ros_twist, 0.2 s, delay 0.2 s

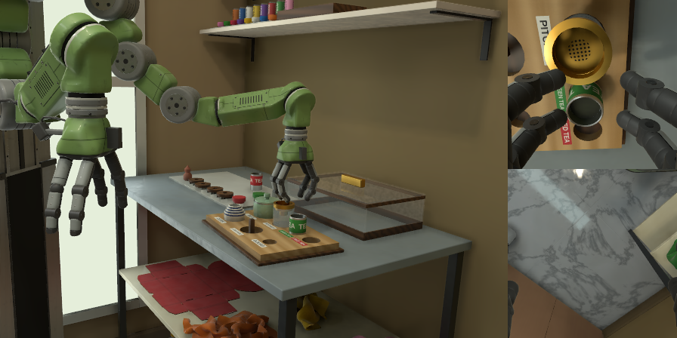R 323 -374 209, 0 0 -100, 0 100 0, 126, tips 18 -74 147, 18 74 147, -18 74 147, -18 -74 147. L 583 213 113, 2 -1 -100, 83 56 1, 42, tips 19 29 146, 18 -29 147, -18 -29 146, -18 29 147. Base. Camera 706 -1048 429, -18 96 -19, 98 19 3

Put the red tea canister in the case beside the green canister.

right_twist: {linear: {x: -0.001, y: 0.002, z: 0.001}, angular: {x: 0.00, y: 0.00, z: 0.00}}
right_gripper: {position: 0.126}
right_thumb: {thumb_x: 0.000, thumb_y: 0.000, thumb_z: 0.000}
right_index: {index_x: 0.000, index_y: 0.000, index_z: 0.000}
right_middle: {middle_x: 0.000, middle_y: 0.000, middle_z: 0.000}
right_ring: {ring_x: 0.000, ring_y: 0.000, ring_z: 0.000}
left_twist: {linear: {x: -0.085, y: 0.214, z: 0.008}, angular: {x: 0.01, y: 0.00, z: 0.01}}
left_gripper: {position: 0.041}
left_thumb: {thumb_x: 0.000, thumb_y: 0.000, thumb_z: 0.000}
left_index: {index_x: 0.000, index_y: 0.000, index_z: 0.000}
left_middle: {middle_x: 0.000, middle_y: 0.000, middle_z: 0.000}
left_ring: {ring_x: 0.000, ring_y: 0.000, ring_z: 0.000}
cmd_vel: {linear: {x: 0.000, y: 0.000}, angular: {z: 0.00}}
